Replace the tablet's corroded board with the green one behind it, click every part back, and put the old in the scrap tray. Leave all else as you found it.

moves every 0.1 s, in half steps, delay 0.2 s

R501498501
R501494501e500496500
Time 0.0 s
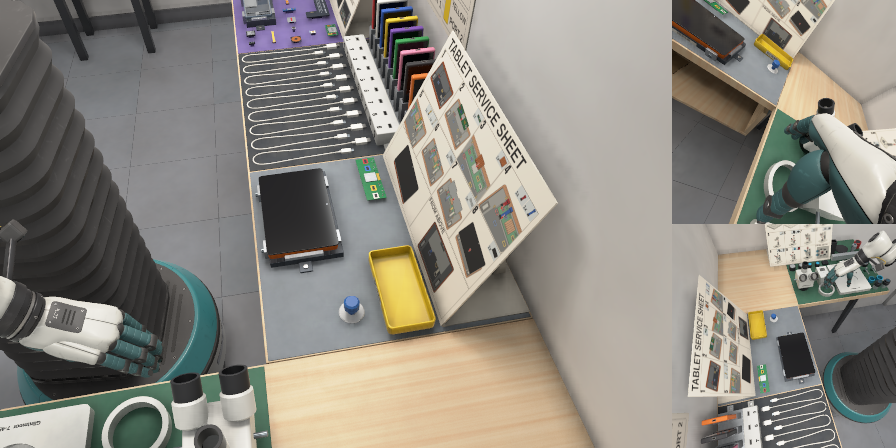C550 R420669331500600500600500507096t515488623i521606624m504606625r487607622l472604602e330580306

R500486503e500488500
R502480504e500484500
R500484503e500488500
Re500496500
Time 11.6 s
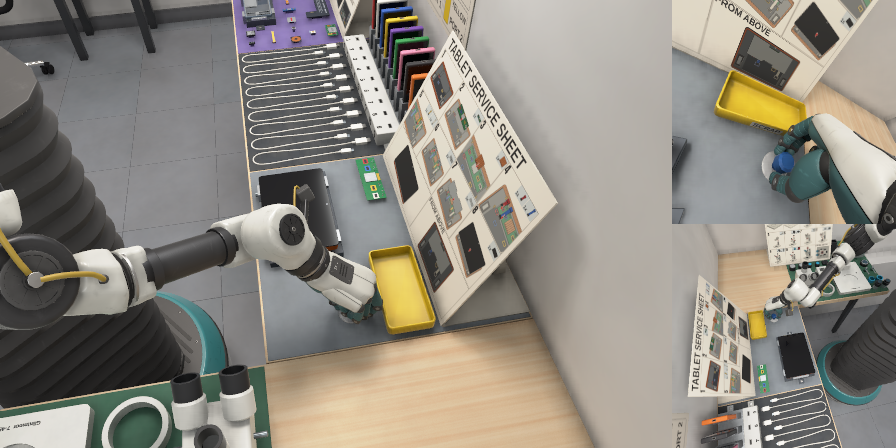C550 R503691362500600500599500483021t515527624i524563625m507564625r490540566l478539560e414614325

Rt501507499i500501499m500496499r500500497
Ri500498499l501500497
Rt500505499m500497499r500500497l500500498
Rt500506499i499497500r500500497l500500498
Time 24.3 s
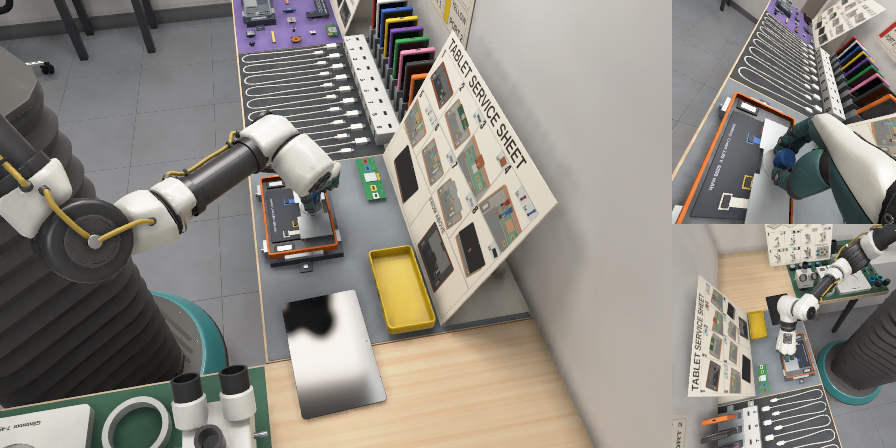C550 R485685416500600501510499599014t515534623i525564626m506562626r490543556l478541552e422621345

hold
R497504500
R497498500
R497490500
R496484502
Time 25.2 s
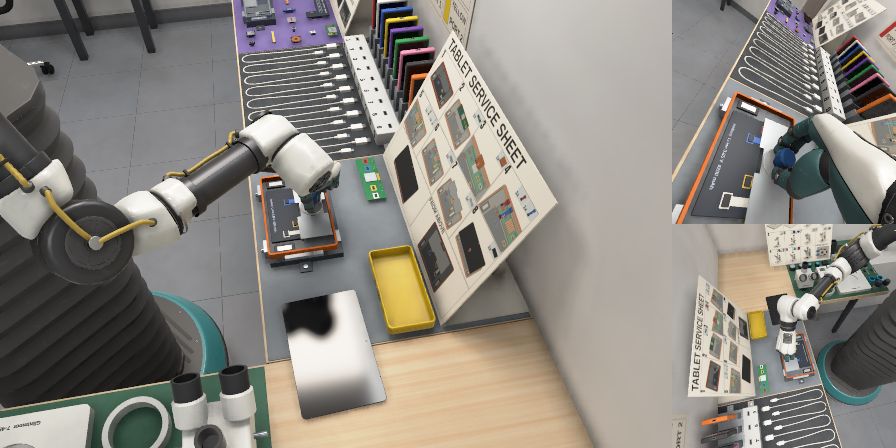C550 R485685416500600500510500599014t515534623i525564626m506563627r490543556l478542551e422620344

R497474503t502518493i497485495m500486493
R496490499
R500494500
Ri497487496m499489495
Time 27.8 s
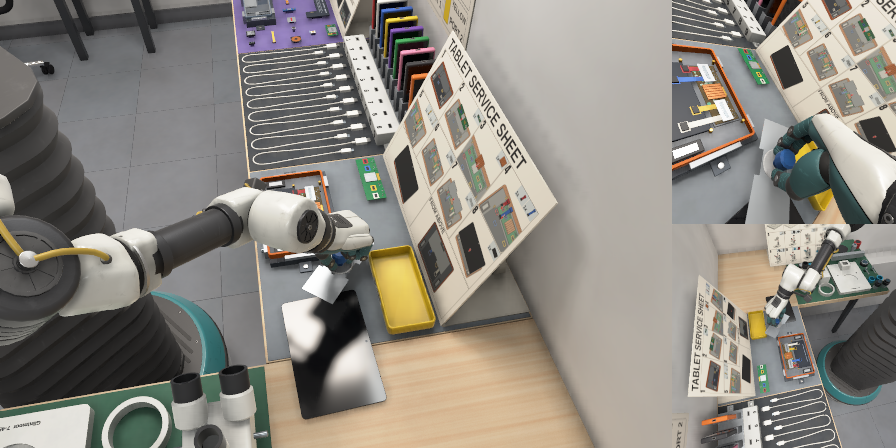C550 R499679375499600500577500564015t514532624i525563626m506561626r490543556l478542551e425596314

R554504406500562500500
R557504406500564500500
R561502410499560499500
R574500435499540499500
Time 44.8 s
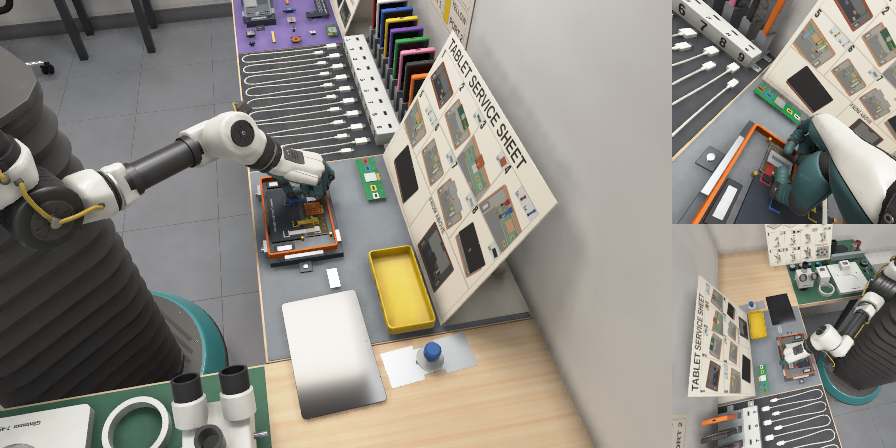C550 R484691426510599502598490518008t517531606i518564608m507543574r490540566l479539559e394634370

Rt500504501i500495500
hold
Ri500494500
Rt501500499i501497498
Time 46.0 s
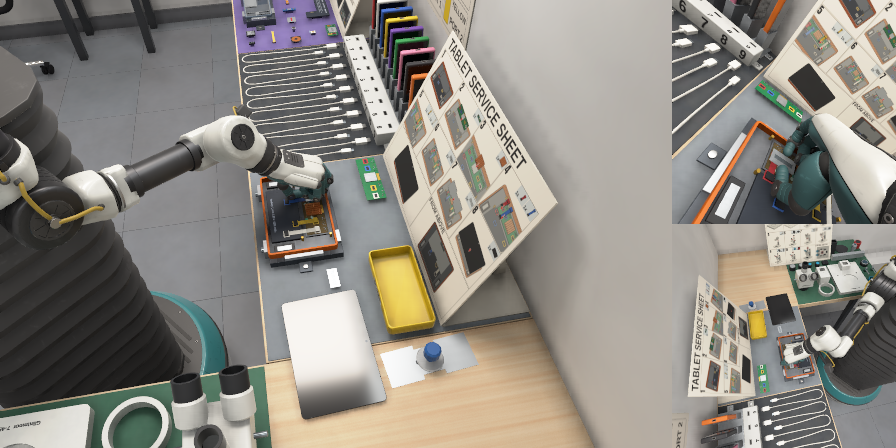C550 R483692426510600502598490518005t517532606i518561608m507544570r490540562l479539556e394634370

R500492500499500504500m500500497r500501497l500500498
R499492501500500503500
Rm500501497r500501498l500501498
R499494501
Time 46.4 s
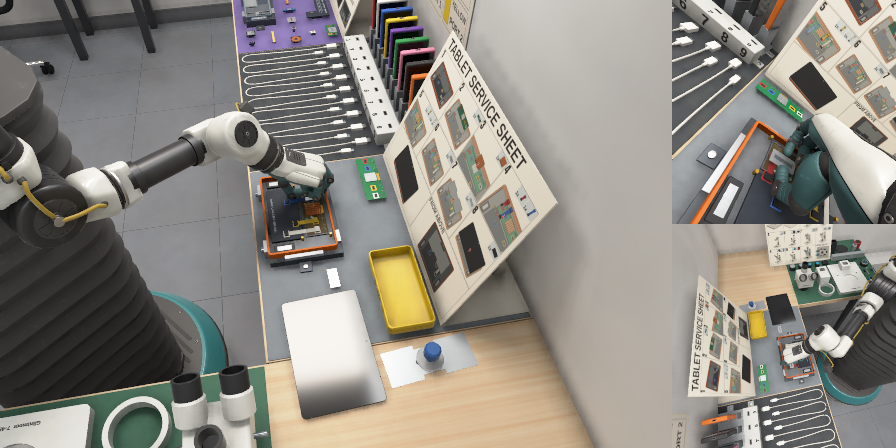C550 R483691426506600501598494518005t517532607i518561608m507544566r490540559l479540553e395634370

R500492500
R500488500m500501499r499501499l500501499
R500486500
R499480501
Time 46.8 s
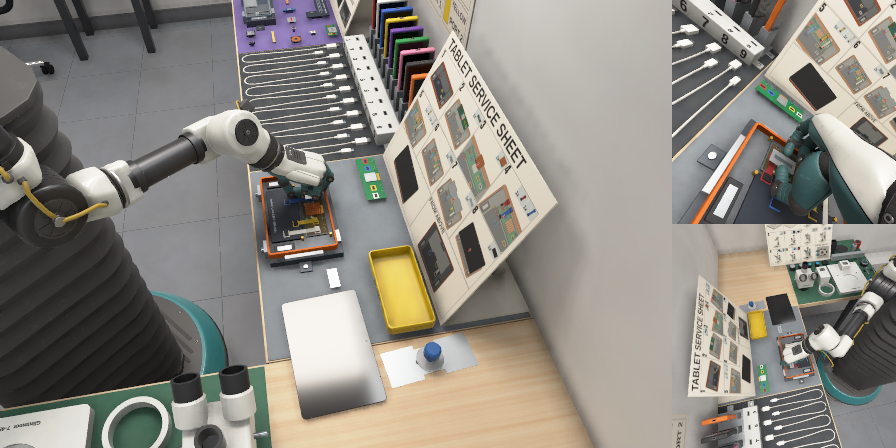C550 R483690426506600501598494518005t517532607i518561608m507545563r490541557l479541552e395634370

R499476501
R499482501
hold
hold
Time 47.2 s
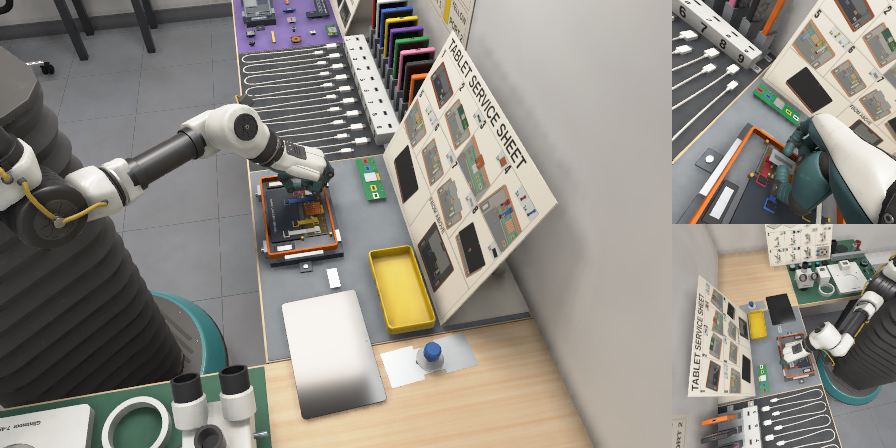C550 R484687426506600501598494518006t517532607i518561608m507545562r490542556l478542551e395634370

R496496486t502511494i502490495r500501499
R492496469t501509495i501492496
R487498451t501508496i501493497
R485498439t500507497i501494498
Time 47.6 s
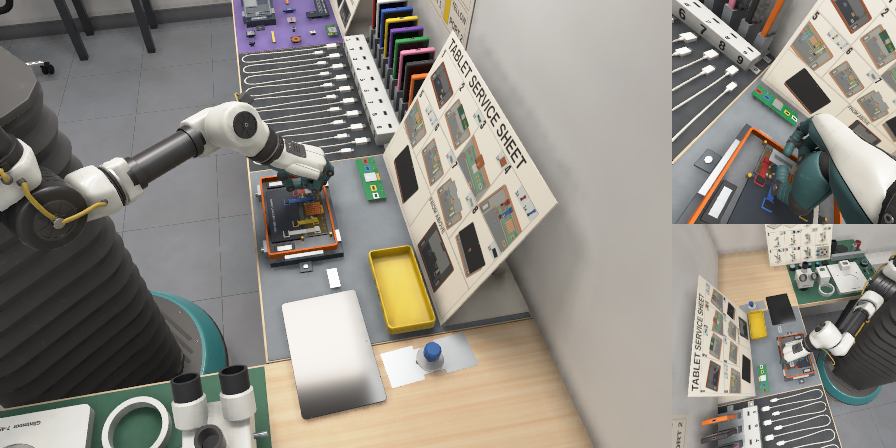C550 R483686425506600501598494518006t517532607i518561608m507545562r490542556l478542551e395634368

R482498420t500506497
R482500409i501495498
R480500402t501505497
R478498401
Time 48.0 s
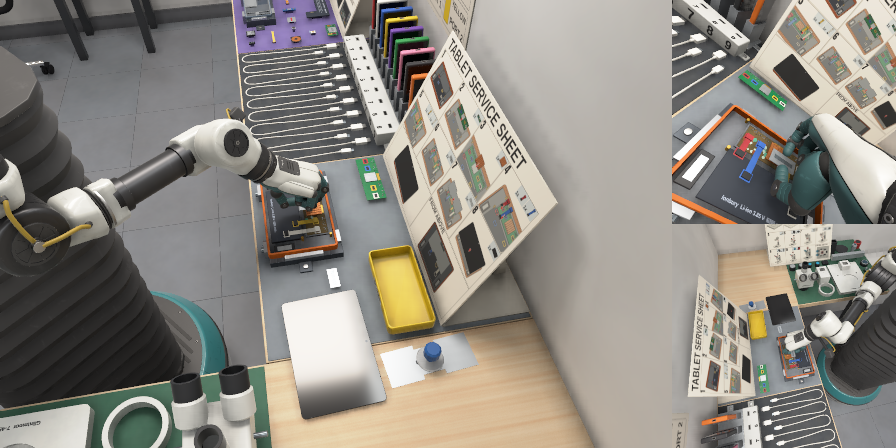C550 R481686412506600501598494518006t517532607i518561609m507545562r490543556l478542551e393633355

R480498402
R480500402m500500501
R482508412t500504498r500500501
R484518424
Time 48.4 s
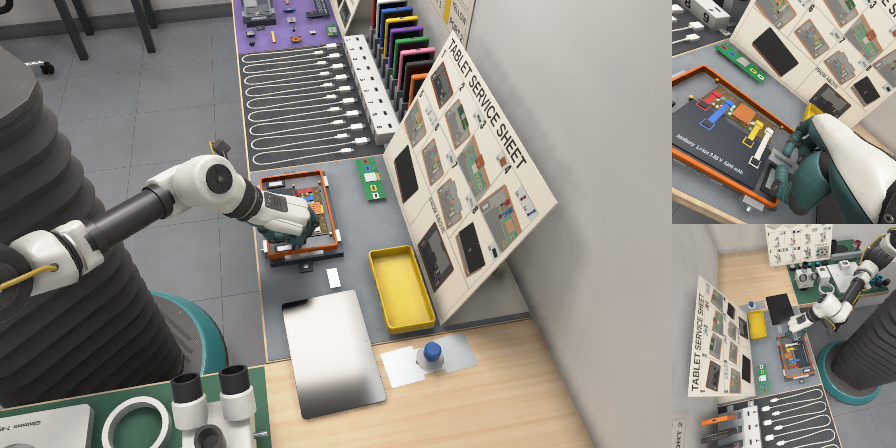C550 R477686392506600501598494518006t518532606i518561609m507545562r490543556l478542551e393624332

R488534450l500500501
R494544476i501496498m500499501
R497542495
R500532500t500503498
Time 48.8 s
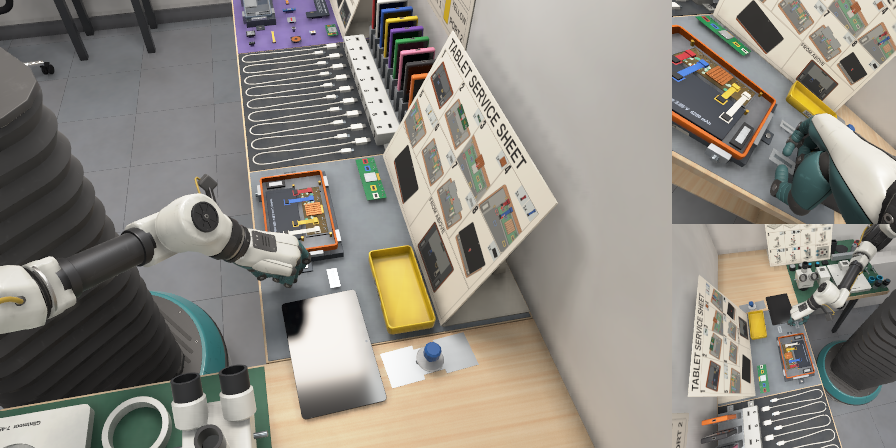C550 R474690376506600501598494518006t518532606i518561609m507545563r490543556l478542551e393615318

R500516503t500501499i500499499m500501500
Rt500499500i499501500m500501499
Rt500496501i499504501
Rt500495501i499505501
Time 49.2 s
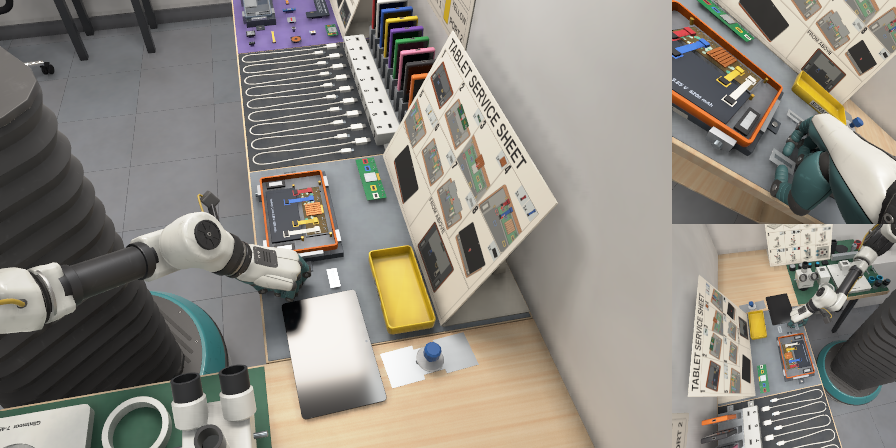C550 R473697375506600501598494518005t518532606i518561608m507545564r490543557l478542552e392618321

Rt500495501
Rt500496500i500503500
hold
Rt500497501
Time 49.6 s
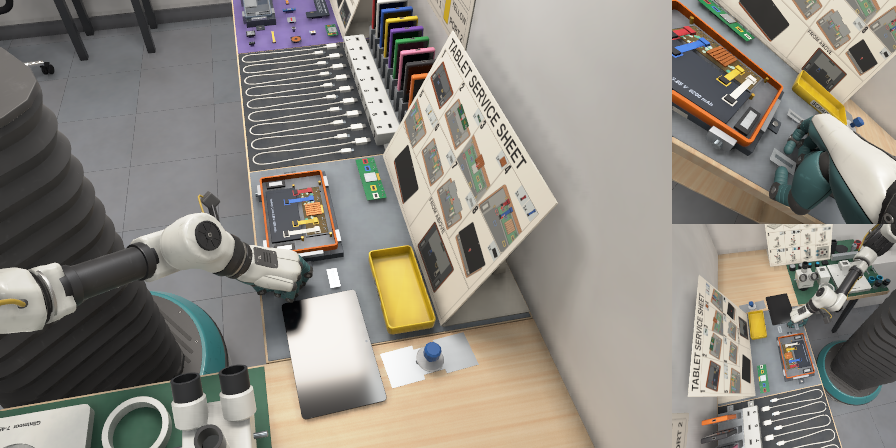C550 R474697375506600501598494518011t518529606i517565608m507545563r490543557l478542552e392618321

Rt500497501
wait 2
R499482501
R500466503500496500500t499499501i500498499m500498511r500498509l501497508
R501456508500474500500t500504499i501495498m500498509r500498507l501497506
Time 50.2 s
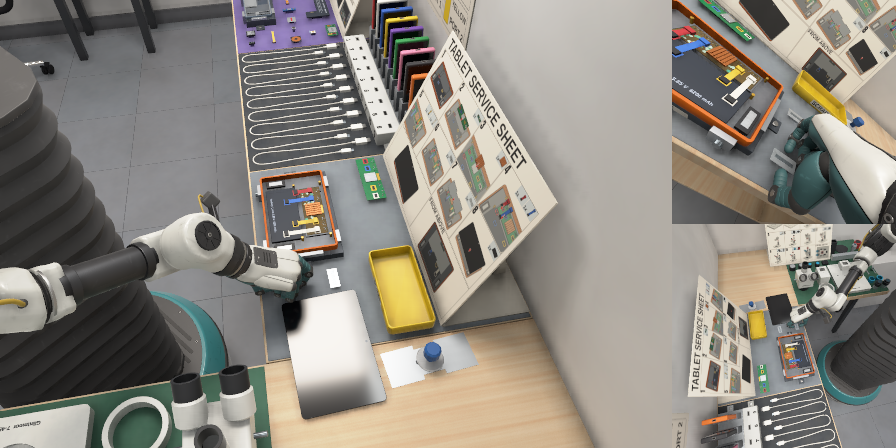C550 R473697375506600501598494518014t518527606i518566608m507545563r490543557l478542552e392618321

R501456514499452501500m500499504r500499503l501499502
R502464525497438500500t500505500i500498500m499500503r500500503l500500503
R501472535497434500500t500500501
R500482543499434501500t500501500i500499500m500500502r500500502l500500502
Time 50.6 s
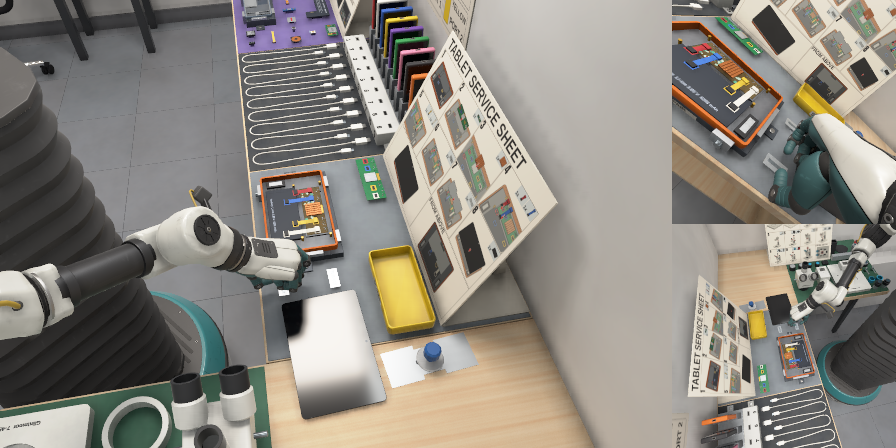C550 R473690376505600502594495534010t517528606i518563607m507543572r490541563l479539557e396611314

R500490545497436503500t500501500i500500501m500501502r500500501l500500501
R500494545496436502500t500501499i500498499m500501500l501500500
R501496544497436500500t500501500i500500501m500500501
R501498544499436501500
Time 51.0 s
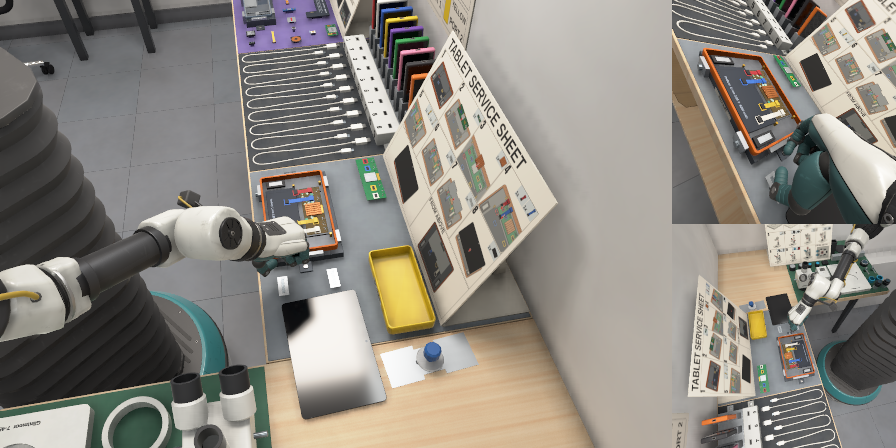C550 R473687383503600502569496572007t517530606i518562607m506543573r490541565l478539559e406606312

R500498545497436503500
R499496547497434503500
R500496545497432503500
R500498543499438501500
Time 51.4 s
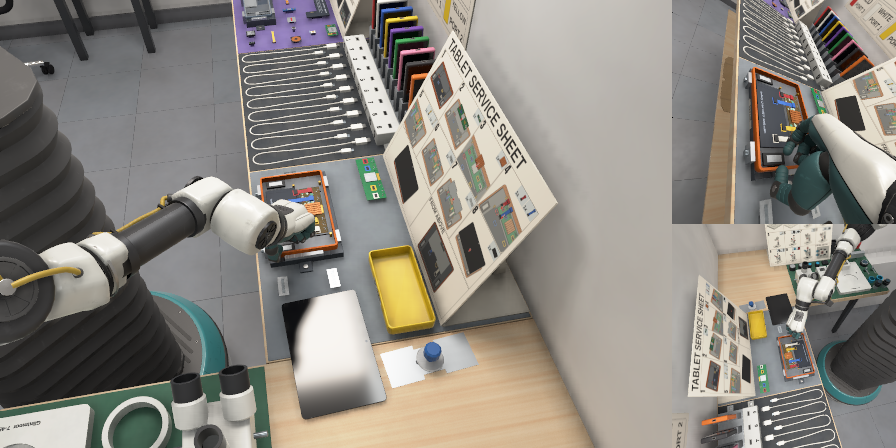C550 R474687392502600501531498595006t517531606i518562608m506543574r490541566l479539560e416606317

R498498538499448501500
R496500526499466501500
R498498511
R499498501
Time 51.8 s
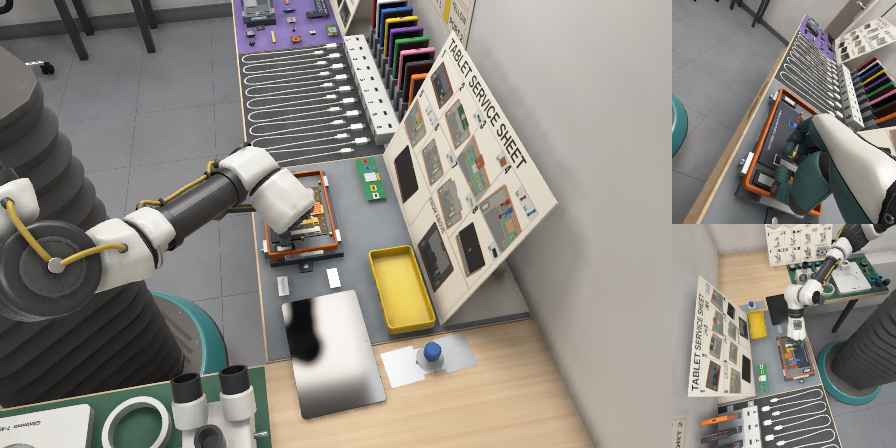C550 R474687399501600501493499600006t517531606i518562608m506543574r490541566l479539560e422611328

hold
hold
R500510500
R500522500
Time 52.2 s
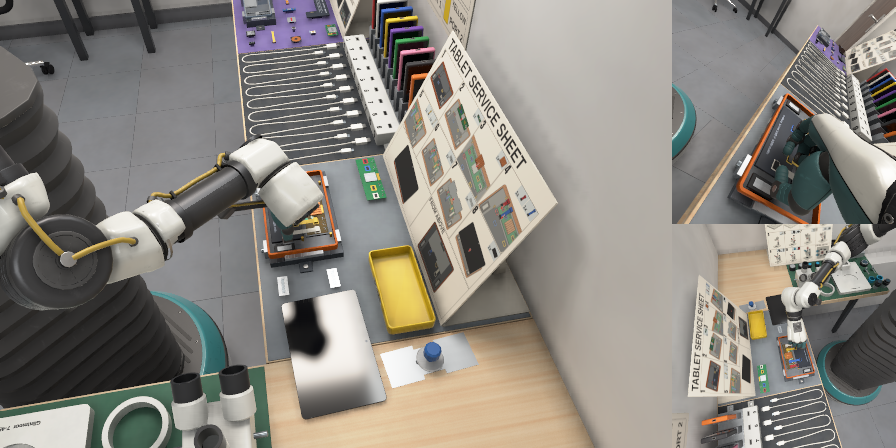C550 R473687402500600500482500598006t517531606i518562608m506543574r490541566l479539560e423613330

R499524501
R500520503
hold
hold
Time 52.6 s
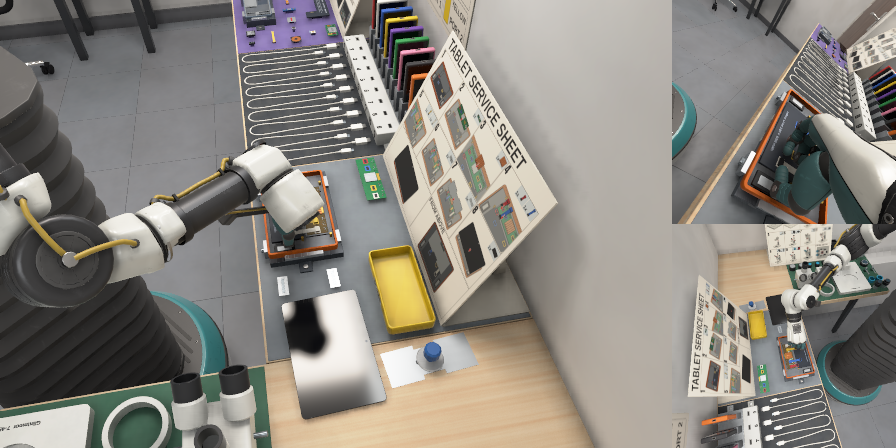C550 R474691401500600500482500598006t517531606i518562608m506543574r490541566l479539560e422615332

R497500500497500500500
Rt500505500i500495500
hold
R497500500500500500500
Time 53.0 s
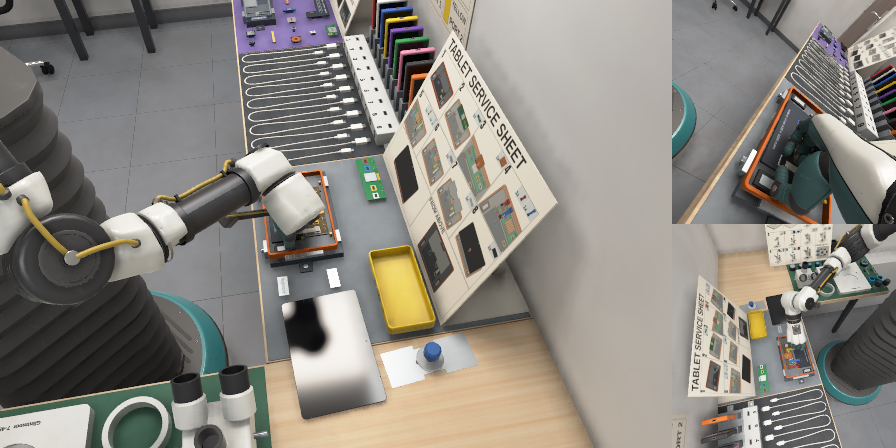C550 R474692401500600500482500598006t517531606i518562608m506543574r490541566l479539560e421616334

Ri500496500
Rt500499499i500499499
Rt501502498i501496498m500500498r500500498l500500498
Rt501505496i501493496m500500497r500500497
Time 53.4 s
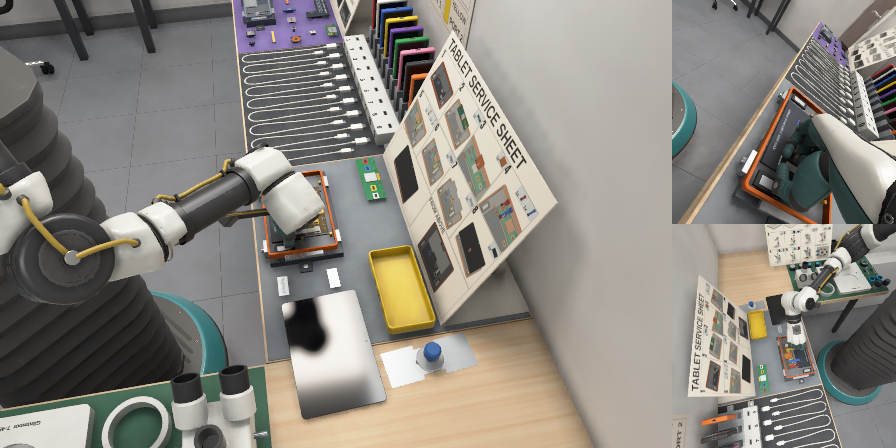C550 R474692402500600500482500598001t517535607i518558608m506543574r490541566l479539560e421616334

Rm500500497l501500497
R499498499t500507497i501492497m500500497r500500497
R499496499t501507497m500500497r500500497l501500497
R499494499m500500497
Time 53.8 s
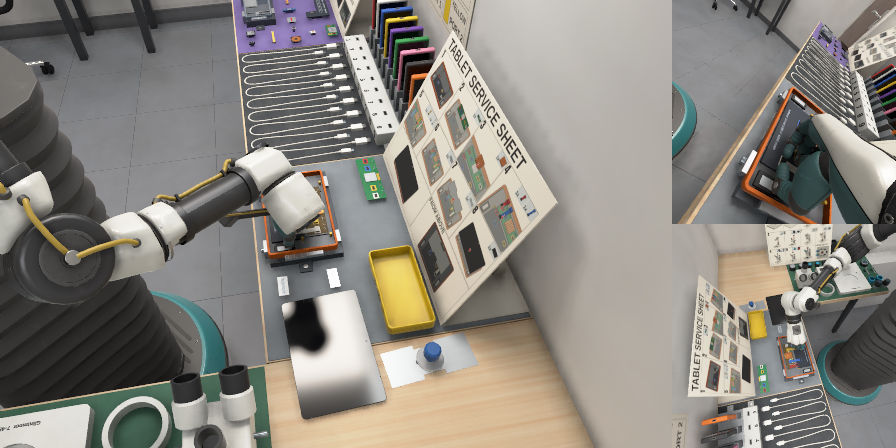C550 R474692402500600500482500598001t518535605i518558607m506543571r490541563l479539557e421616334

Rm500500497r500500497l500500498
R499494501m500500497l500500498
R499492501
R499492501m500500497r500501497l500501498
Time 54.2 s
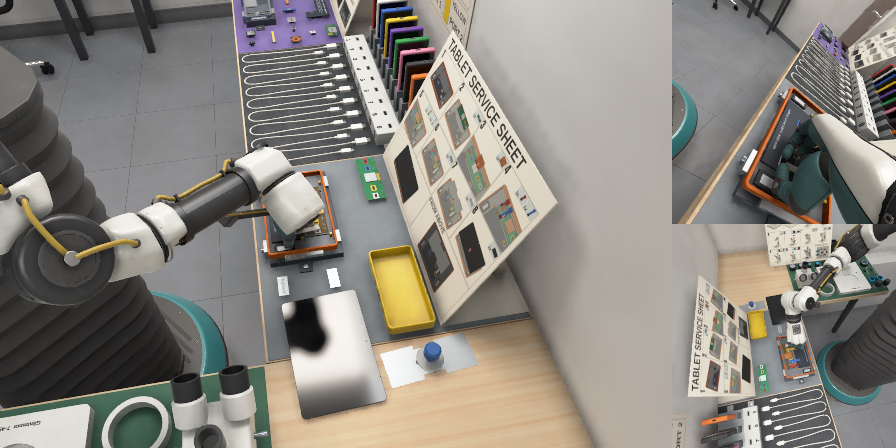C550 R474692401500600500482500598001t518534606i518557608m506543568r490540560l479539555e421616333

R499494501
R499494501
R499492501m500501498r499501499l500501499
R499490501
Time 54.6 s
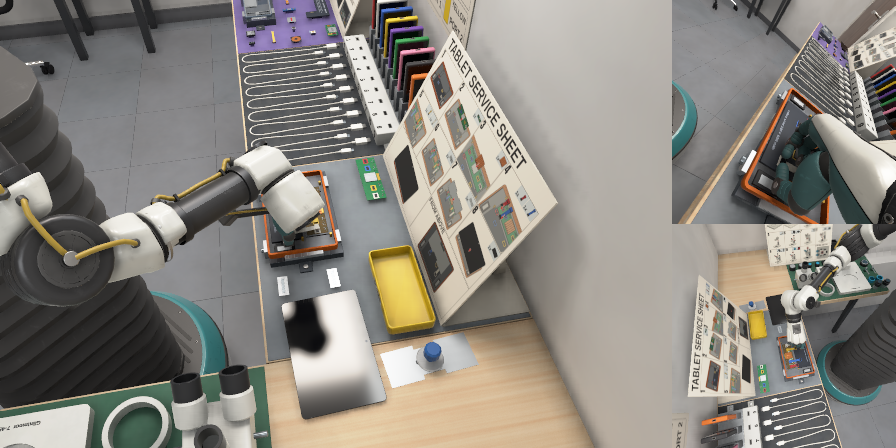C550 R474691401500600500482500598001t518534606i518557608m507543564r490541557l479540552e422615333

R499488501
R499484501m500501500r500502499l500501499
R499478501
R499480501
